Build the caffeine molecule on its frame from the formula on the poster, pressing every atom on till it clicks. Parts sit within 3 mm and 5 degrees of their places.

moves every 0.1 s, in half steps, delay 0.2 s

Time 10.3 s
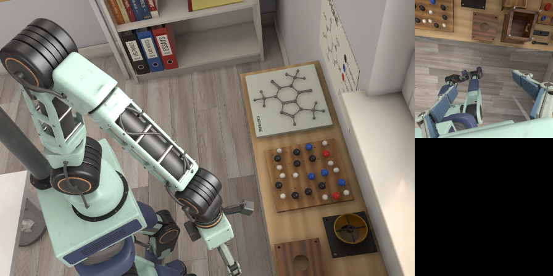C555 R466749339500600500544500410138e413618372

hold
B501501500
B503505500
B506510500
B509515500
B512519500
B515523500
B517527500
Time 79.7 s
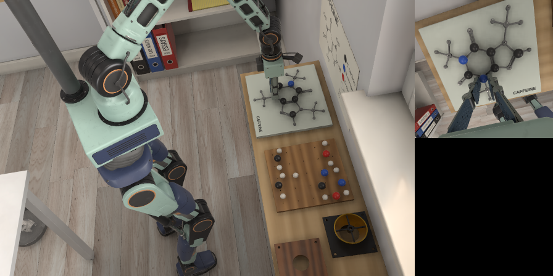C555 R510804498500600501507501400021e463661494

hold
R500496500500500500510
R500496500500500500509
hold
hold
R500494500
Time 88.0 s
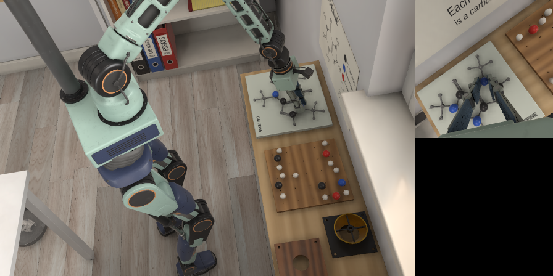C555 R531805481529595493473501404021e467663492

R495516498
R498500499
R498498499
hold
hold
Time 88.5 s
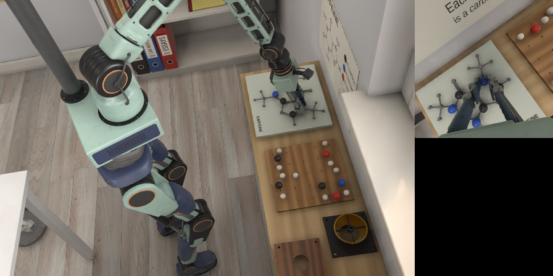C555 R531806481528596493473501404021e467664492

R498496499
R500494500
hold
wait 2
R500494500500502500510
R500494500500502500509
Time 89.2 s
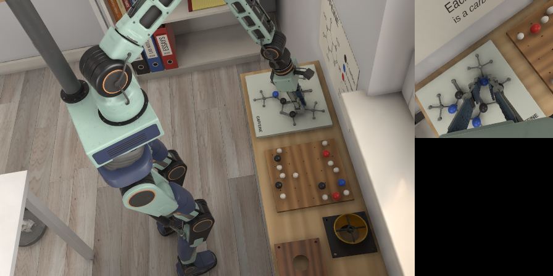C555 R531806481527596493473501404020e467664492

hold
hold
R500496500
R500484500
R501470487500498500500
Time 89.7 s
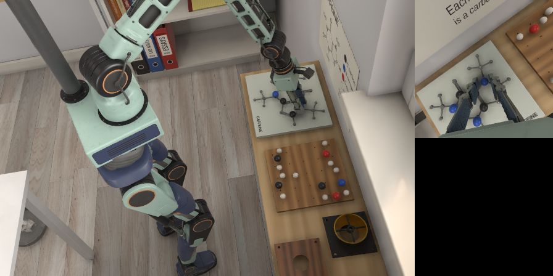C555 R531805481527596493473501404030e466663493

R504460467500496500500
R510462439500492500500
R514478414500490500500
R518492396500488500500
R520498391500488500500
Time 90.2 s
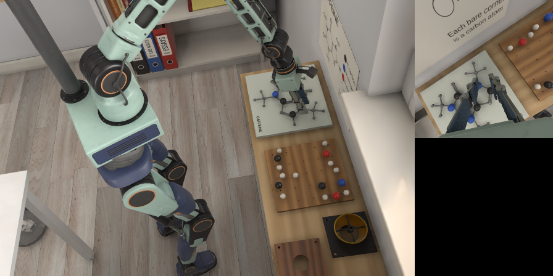C555 R533796469528596494478501402030e467655481

R520500391500488500500
R518500394500488500500
R518500394500486500500
R517500392500486500500e512508405
R518500394500488500500
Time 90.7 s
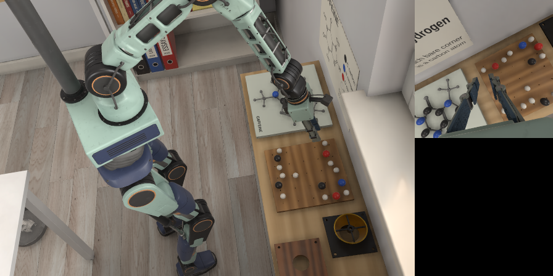C555 R539796440529596498490501401030e474654451

R518500394500488500500
R518502394500488500500
R517502392500488500500
R517506403501488498500
R514514414501490498500
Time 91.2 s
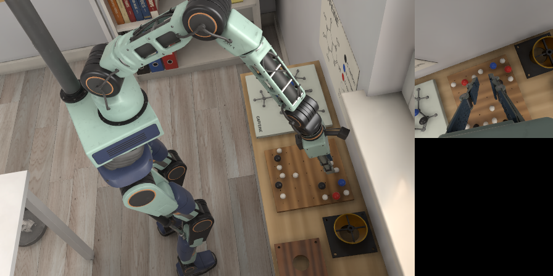C555 R544796411529596501502501400030e475659429

R511518437500492500500
R507518466498496499500
R503514488
R502508496
hold
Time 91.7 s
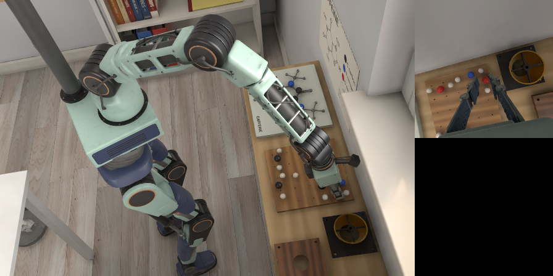C555 R547800397529596503508501400030e476666417

R500500500500500500500
hold
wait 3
R499512502
R499524502
R499528502
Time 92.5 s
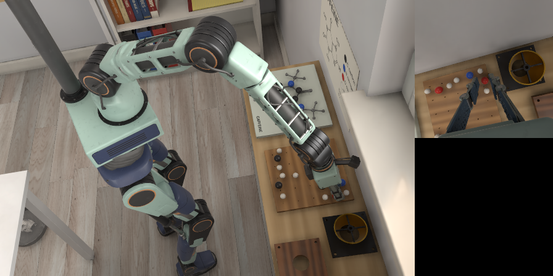C555 R547801397529596503508501400030e476667417

R500522500
R500516500
R501508498
R500504500
hold
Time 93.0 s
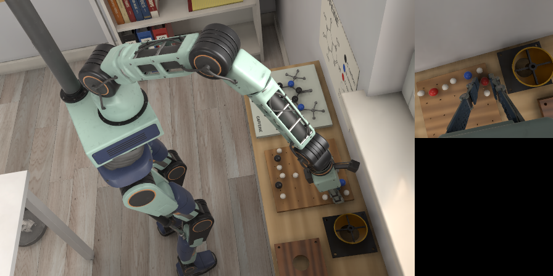C555 R547807397529596503508501400030e477670416

R500500500500500500470
hold
hold
hold
hold
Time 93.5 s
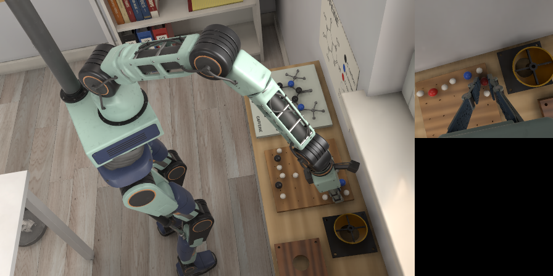C555 R547807397529596503508501400021e477670416

hold
hold
hold
R500490500
R499476502
R499458517
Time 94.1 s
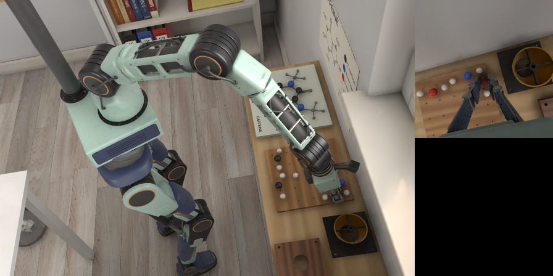C555 R547806397529596503507501400021e477670416

R497448536
R498458565
R498474589
R498490604
R496498603
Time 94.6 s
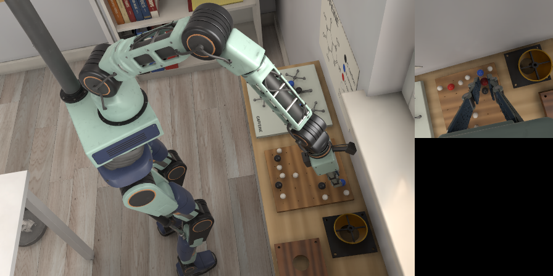C555 R546796410529596503507501400021e475660426

R497500601
R496500603
R497500606
R498500604
R498500604
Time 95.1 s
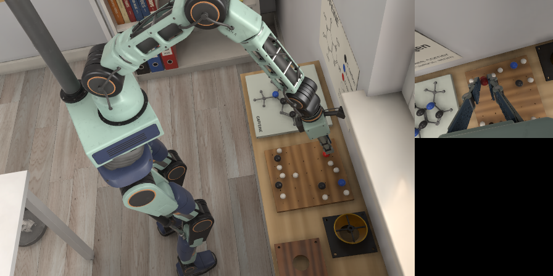C555 R545795438529596503508501400021e476656445

R498500604
R497500606
R495500605
R496500603e480510590
R497500606
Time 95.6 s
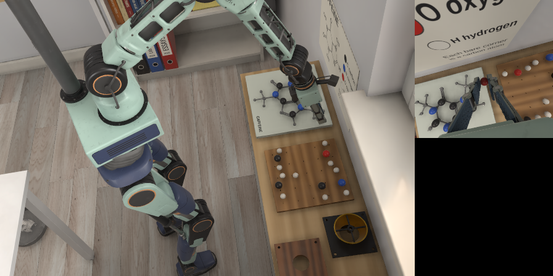C555 R543795466529596503507501400021e474656467

R497500606
R497502601
R498510589
R499516576
R499518548
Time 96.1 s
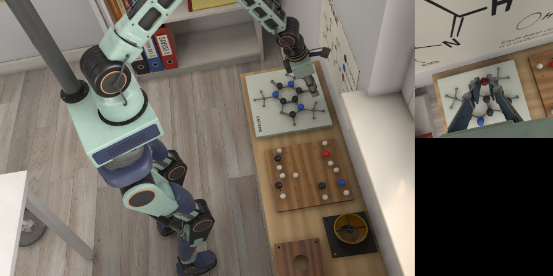C555 R542796494528596503507501400021e467661489

R499516522
R501510507
hold
hold
R498500499
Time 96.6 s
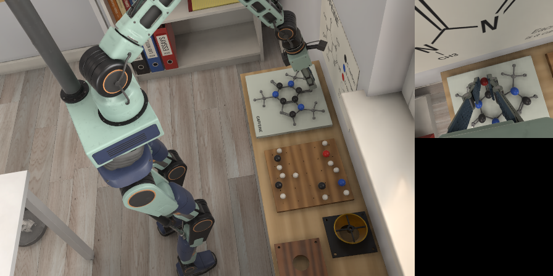C555 R542800500529596503507501400021e466665494

hold
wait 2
R500508500
R498516499
R498518499
R499516497
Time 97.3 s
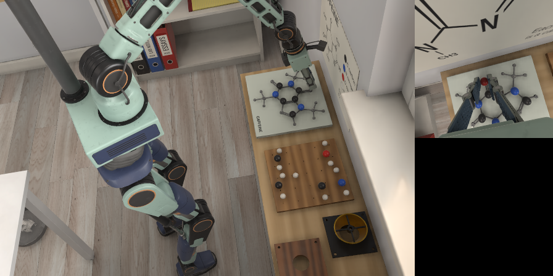C555 R542801500528596503507501400021e467666494

R498520499
R496528498
R493530497
R491536496
R491540496
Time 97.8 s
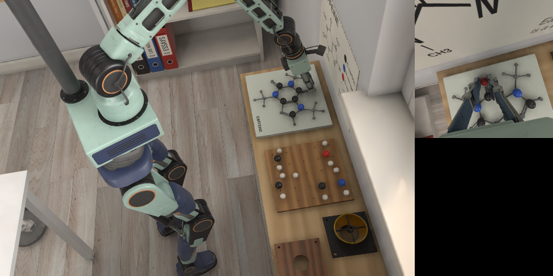C555 R542804500530595503507501400021e469668493

R491536496
R495526498
R496514498
R496510498
hold
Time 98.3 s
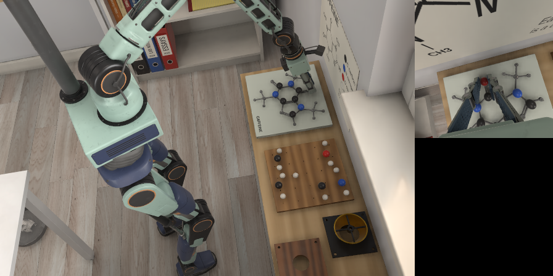C555 R542804500530595503507501400021e468668493

hold
R498504499
R500498500
R500496500
hold
hold
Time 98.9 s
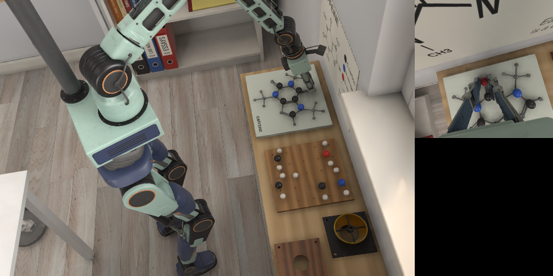C555 R542804500529596503508501400021e468668493

R500496500500500500510
R500496500500500500509
hold
hold
R500494500
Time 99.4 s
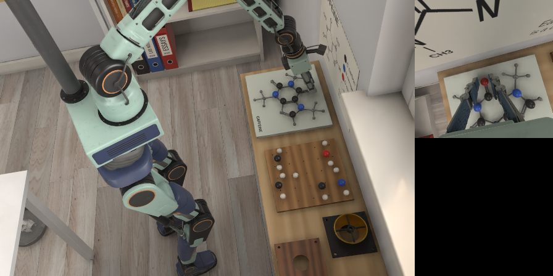C555 R542804500529596503508501400030e468668493

R500482500
R500470485500506500500
R501464459500514500500
R503468429499524497500
R504480403499532497500
